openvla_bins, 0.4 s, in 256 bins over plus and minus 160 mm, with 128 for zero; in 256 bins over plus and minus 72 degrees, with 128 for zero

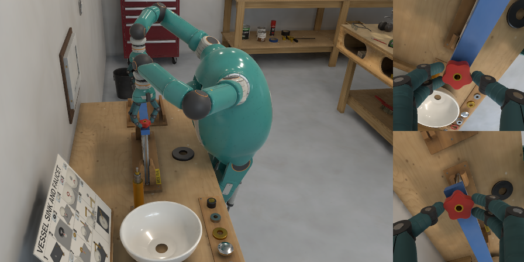R -266 -237 1836, -3 86 51, 99 10 -12, 38, tips 0 -29 145, 12 27 146, -12 27 146. L -199 -38 1507, -3 86 50, 84 -25 48, 38, tips 0 28 145, 12 -29 147, -12 -27 146. Base. Camera 1069, 3 -86 -51

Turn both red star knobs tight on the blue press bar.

128 126 127 128 128 128 109 128 121 128 128 135 128 128 135 128 128 127 127 128 128 128 107 128 135 128 128 122 128 128 121 128 128 128 128
